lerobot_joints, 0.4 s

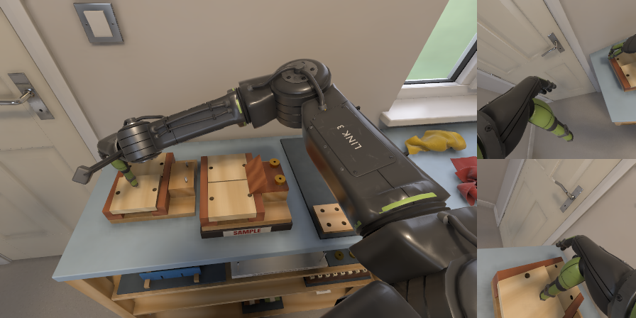R joints 100 14 -109 90 44 -47 78, 589 63 111, 26 12 -96, 87 40 29, 96, tips 15 -12 123, 24 106 124, 6 106 125, -10 40 66, -22 39 59. L joints 109 65 -73 102 83 -92 36, 479 331 317, 0 -1 -100, -100 0 0, 96, tips 15 12 123, 21 -106 124, 4 -106 125, -13 -107 122, -28 -104 102. Torso joints 344. Base. Camera 97 -35 518, 65 -33 -69, -45 -89 0
{"right_j1.pos": 99.9, "right_j2.pos": 14.4, "right_j3.pos": -109.3, "right_j4.pos": 90.2, "right_j5.pos": 44.2, "right_j6.pos": -46.8, "right_j7.pos": 78.1, "right_grip.pos": 100, "right_thumb_x.pos": 15.5, "right_thumb_y.pos": -12.0, "right_thumb_z.pos": 123.1, "right_index_x.pos": 23.8, "right_index_y.pos": 105.9, "right_index_z.pos": 124.2, "right_middle_x.pos": 6.4, "right_middle_y.pos": 105.9, "right_middle_z.pos": 124.9, "right_ring_x.pos": -9.7, "right_ring_y.pos": 40.2, "right_ring_z.pos": 65.8, "right_little_x.pos": -21.5, "right_little_y.pos": 38.6, "right_little_z.pos": 59.5, "left_j1.pos": 109.2, "left_j2.pos": 65.4, "left_j3.pos": -73.1, "left_j4.pos": 102.3, "left_j5.pos": 83.3, "left_j6.pos": -92.1, "left_j7.pos": 35.6, "left_grip.pos": 100, "left_thumb_x.pos": 15.3, "left_thumb_y.pos": 12.1, "left_thumb_z.pos": 123.0, "left_index_x.pos": 21.1, "left_index_y.pos": -105.7, "left_index_z.pos": 124.2, "left_middle_x.pos": 4.0, "left_middle_y.pos": -106.2, "left_middle_z.pos": 125.3, "left_ring_x.pos": -12.5, "left_ring_y.pos": -106.9, "left_ring_z.pos": 121.5, "left_little_x.pos": -28.1, "left_little_y.pos": -104.4, "left_little_z.pos": 102.2, "t1.pos": 344.3, "forward.pos": 0.0, "left.pos": 0.0, "turn_left.pos": 0.0}

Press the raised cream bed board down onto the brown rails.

{"right_j1.pos": 98.1, "right_j2.pos": 14.2, "right_j3.pos": -109.5, "right_j4.pos": 89.3, "right_j5.pos": 42.6, "right_j6.pos": -46.2, "right_j7.pos": 78.6, "right_grip.pos": 100, "right_thumb_x.pos": 15.5, "right_thumb_y.pos": -12.0, "right_thumb_z.pos": 123.1, "right_index_x.pos": 23.7, "right_index_y.pos": 105.9, "right_index_z.pos": 124.4, "right_middle_x.pos": 6.4, "right_middle_y.pos": 106.0, "right_middle_z.pos": 124.9, "right_ring_x.pos": -9.7, "right_ring_y.pos": 40.3, "right_ring_z.pos": 65.9, "right_little_x.pos": -21.3, "right_little_y.pos": 38.6, "right_little_z.pos": 59.5, "left_j1.pos": 109.2, "left_j2.pos": 65.4, "left_j3.pos": -73.1, "left_j4.pos": 102.3, "left_j5.pos": 83.3, "left_j6.pos": -92.1, "left_j7.pos": 35.6, "left_grip.pos": 100, "left_thumb_x.pos": 14.9, "left_thumb_y.pos": 11.5, "left_thumb_z.pos": 123.1, "left_index_x.pos": 21.1, "left_index_y.pos": -105.7, "left_index_z.pos": 124.2, "left_middle_x.pos": 4.0, "left_middle_y.pos": -106.2, "left_middle_z.pos": 125.3, "left_ring_x.pos": -12.5, "left_ring_y.pos": -106.9, "left_ring_z.pos": 121.5, "left_little_x.pos": -28.1, "left_little_y.pos": -104.4, "left_little_z.pos": 102.2, "t1.pos": 344.3, "forward.pos": 0.0, "left.pos": 0.0, "turn_left.pos": 0.0}
